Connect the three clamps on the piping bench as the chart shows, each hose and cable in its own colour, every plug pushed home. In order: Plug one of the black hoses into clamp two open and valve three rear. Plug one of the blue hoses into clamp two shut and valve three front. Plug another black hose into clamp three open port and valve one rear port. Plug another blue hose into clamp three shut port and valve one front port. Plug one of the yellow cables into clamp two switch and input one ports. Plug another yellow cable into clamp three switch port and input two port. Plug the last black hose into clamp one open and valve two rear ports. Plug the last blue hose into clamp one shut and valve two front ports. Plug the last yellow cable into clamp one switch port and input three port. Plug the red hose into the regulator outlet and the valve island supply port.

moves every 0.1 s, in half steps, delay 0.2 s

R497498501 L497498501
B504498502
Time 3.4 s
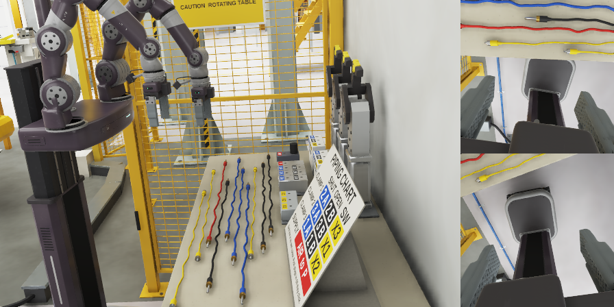C519 R432599631501600500480500402094e383493625 L463616688500600500480500402094e421505702

B515494508
B529489516
B540485522
B549482526
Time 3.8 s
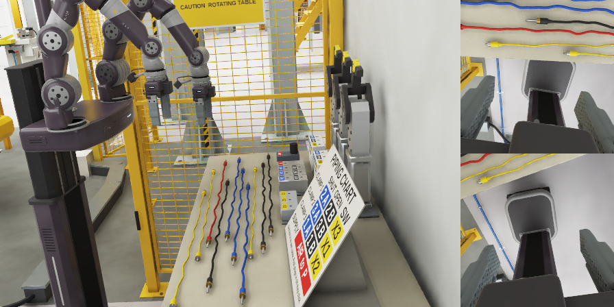C519 R435598631501600500482500402094e386493624 L465616688501600499482499402094e423505701

B553481528
R501500498 L501500498 B551481527
B545483524
B535487519
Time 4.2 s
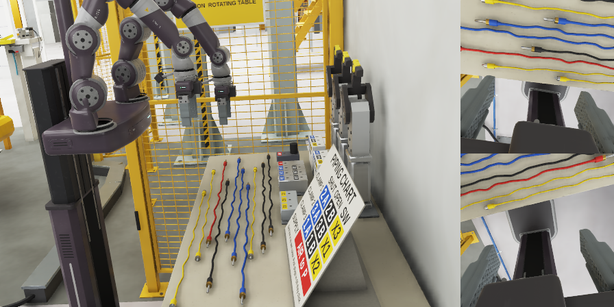C519 R461599625500600500490501401094e408493615 L486616684500600500490500401094e439505695

B522492512
hold
hold
hold
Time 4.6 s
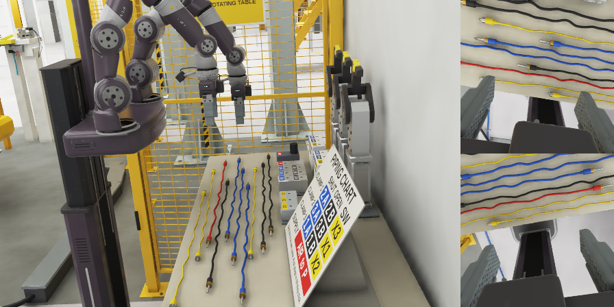C519 R475599622500600501495501400094e425493610 L497616683500600500495500400094e452505691

hold
hold
hold
hold
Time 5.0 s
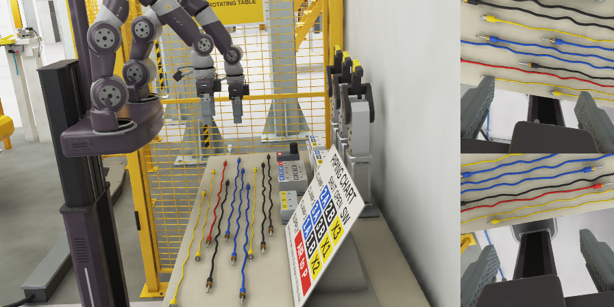C519 R473599623501600500495500400094e426493610 L495616684500600499494499400094e452505691

hold
hold
hold
R502504496499496502460 L501502503502504501460
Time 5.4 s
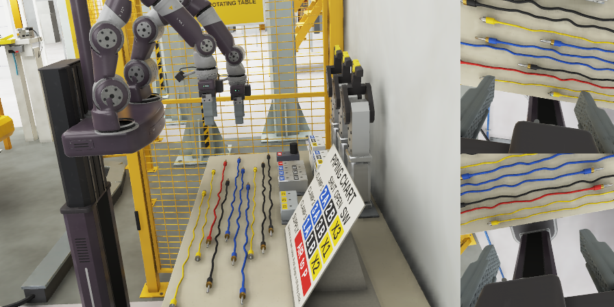C519 R474599623501600500494500400094e426493610 L496616683500600500494500400094e452505691

R505512489498492504460 L504508506503508503460
R509522480496486505460 L506518511505514504460
R513532475494480504471 L506526516505522502471
R519540469498474499500 L509530519502528496500
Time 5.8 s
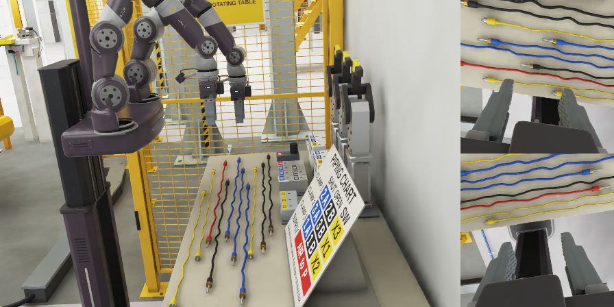C519 R474600622499600500498500400054e428494610 L496617684499600501491501400054e454506691

R520546465502470495500 L512532523500532491500
R523548464503468488500 L512534523498534486500
R526548463504468486500 L514534522498534486500
R526548463501468489500 L514534522504534491500
